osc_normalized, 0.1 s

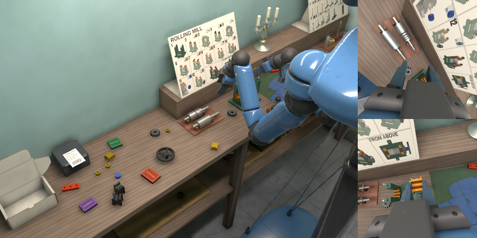R 567 -192 176, 68 1 -73, 1 -100 0, 26. L 571 70 199, 44 -1 -90, 67 -66 34, 51. Base. Camera -368 1095 1224, 57 -47 -67, -63 -78 1

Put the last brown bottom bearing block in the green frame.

[0.000, 0.000, 0.000, 0.000, 0.000, 0.000, 0.97, 0.004, 0.078, -0.022, -0.052, 0.019, 0.092, -0.09, 0.000, 0.000, 0.000]
